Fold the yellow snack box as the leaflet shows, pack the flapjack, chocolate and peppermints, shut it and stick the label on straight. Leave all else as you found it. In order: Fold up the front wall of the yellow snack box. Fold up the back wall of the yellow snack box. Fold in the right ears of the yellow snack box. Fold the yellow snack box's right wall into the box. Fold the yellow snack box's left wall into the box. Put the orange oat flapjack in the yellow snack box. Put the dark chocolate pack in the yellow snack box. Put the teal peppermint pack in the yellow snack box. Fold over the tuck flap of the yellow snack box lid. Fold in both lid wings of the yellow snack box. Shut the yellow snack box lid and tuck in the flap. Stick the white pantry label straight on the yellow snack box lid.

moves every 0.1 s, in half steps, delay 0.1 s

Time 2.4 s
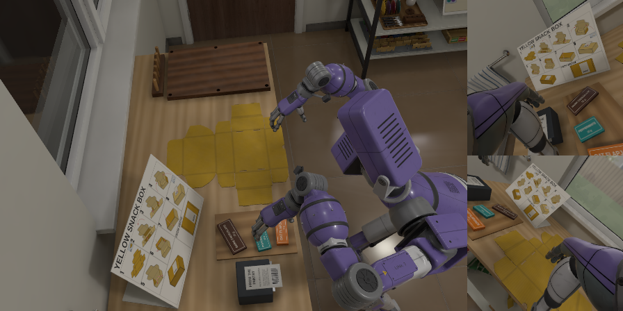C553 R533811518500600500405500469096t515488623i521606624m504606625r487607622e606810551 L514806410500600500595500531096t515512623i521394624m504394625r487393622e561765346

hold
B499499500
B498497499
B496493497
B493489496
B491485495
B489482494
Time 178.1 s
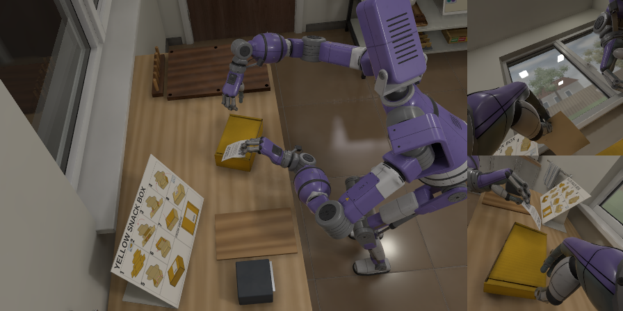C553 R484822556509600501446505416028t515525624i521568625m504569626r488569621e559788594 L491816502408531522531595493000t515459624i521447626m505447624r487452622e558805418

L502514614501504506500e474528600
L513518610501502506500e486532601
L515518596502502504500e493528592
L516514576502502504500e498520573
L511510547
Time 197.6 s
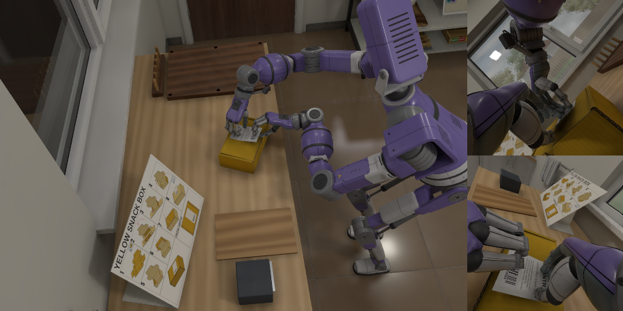C553 R487835534507600499440504420027t515525624i521568626m504566624r488569621e560798589 L504832527430569480571567481021t515472625i521435625m504435625r487435621e561822456

L505500497496500489500
L508502496498500493500
Rm499513505 L508502496499500494500
R502516501i500501500 L505502497498500496500
Rm499514505
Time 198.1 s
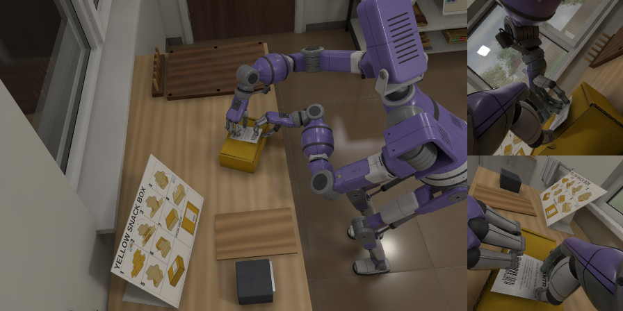C553 R487835534507600499440504420028t515525624i522570626m504567625r488569621e560798589 L506832526435573479576562479021t515471624i521435625m504435625r487435621e561822456

Ri499499500
hold
Rm499515505
hold
hold
Rm499516505
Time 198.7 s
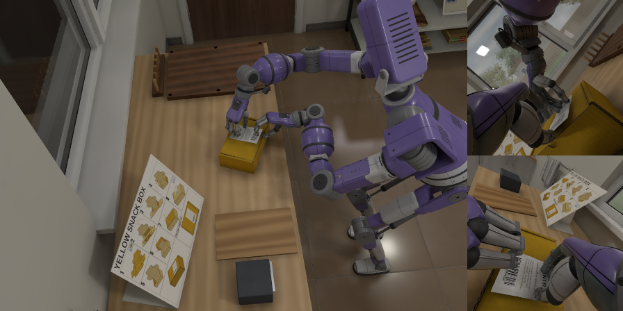C553 R487835534507600499440504420028t515525624i521569626m504567625r488569621e560798589 L506832526435573478576562479021t515471624i521435625m504435625r487435621e561822456

hold
Rm500516505 L497502500
hold
Rm500517505
L507498495
L528492484e500502484
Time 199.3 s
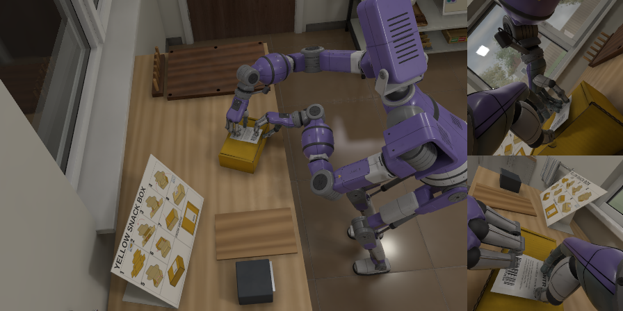C553 R487835534507600499440504420028t515525624i521569626m504567625r488569621e560798589 L507832525435573478576562479021t515471624i521435625m504435625r487435621e562822456

Rm499518505 L538484461504502498500e501504460
L525472430512506492500e502500420
L503464403517510488500e505492384
L489458389521514486500e513480365
Rm499518505 L481456385522516485500e525470356
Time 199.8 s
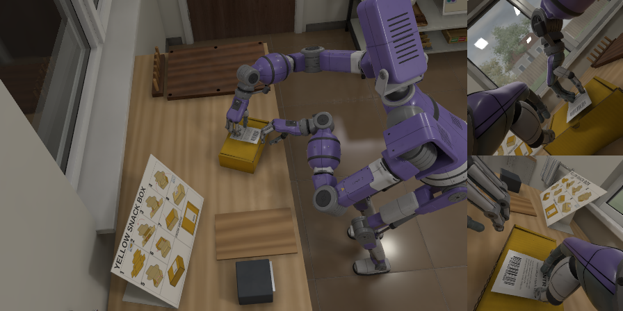C553 R487835535507600499440504420028t515525624i521569626m504568625r488569621e560798589 L512824507439579492579558480021t515471624i521435625m504435625r487435621e563820432

L482458388522516485500e537460361
L484464401520512488500e543454376
L485470419516510490500
Rm499519505 L490480448511508493500
L493490474
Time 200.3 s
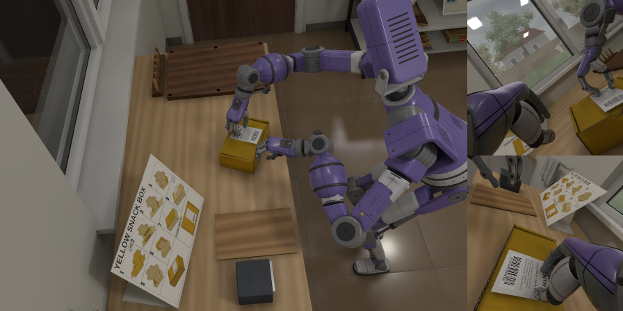C553 R487835535507600499440504420028t515525624i521569626m504568625r488569621e560798589 L509815484448585511582553480021t515471624i521435625m504435625r487435621e572810403

hold
Rm500519506 L496502499
hold
R504518498
R517516495
R527514491
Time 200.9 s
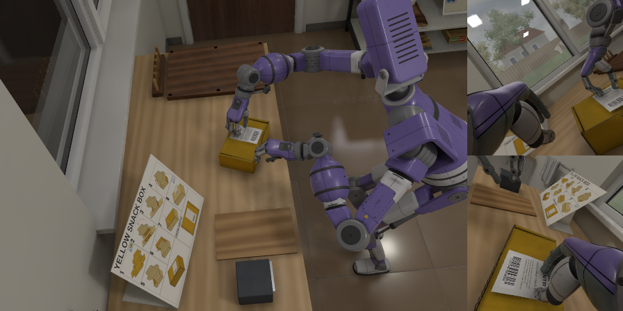C553 R488835535506600499440503420029t515525624i521569626m503570627r488569621e560798590 L508815483448585512582553480021t515471624i521435625m504435625r487435621e573809402

R534514486m500517504
R536514487m501513502
R536514487m501508501
R534512489m502503501
R536510490m502498501
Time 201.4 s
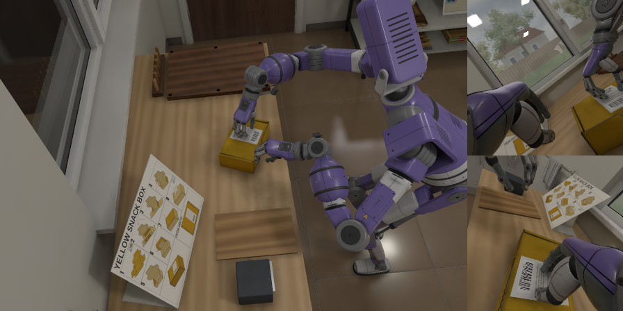C553 R495834531506600499440503420036t515525624i521569626m503583628r488569621e564799594 L508815483448585512583553480021t515471624i521435625m504435625r487435621e573809402

R536510490m502494500
R536510490m502492499
R533508493m501491499
R532506502m500492499
R526506513m500493498
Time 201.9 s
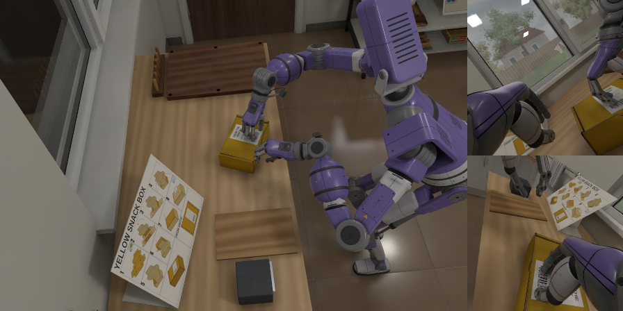C553 R504835529508600500440504420031t515525624i521569626m505573627r488569621e568800598 L508815483448585512583553480021t515471624i521435625m504435625r487435621e573809402

R519506525m500494498
R512504527
hold
Rm499500500
R500500500m499501500
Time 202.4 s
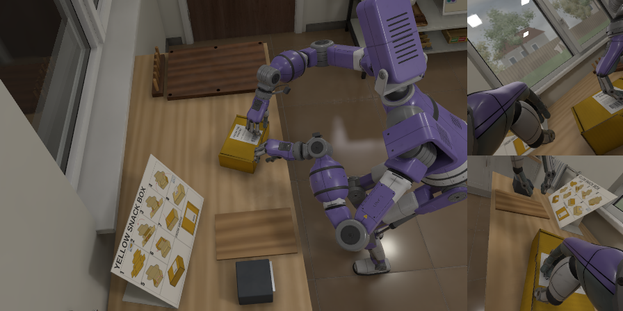C553 R507836534509600500440505420028t515525624i521569626m504567625r488569621e571800601 L508815483448585512583553480021t515471624i521435625m504435625r487435621e573809402

hold
R500502500m500502500
R499508502
R499512502
R499514502
Rm500503501
Rm500504502
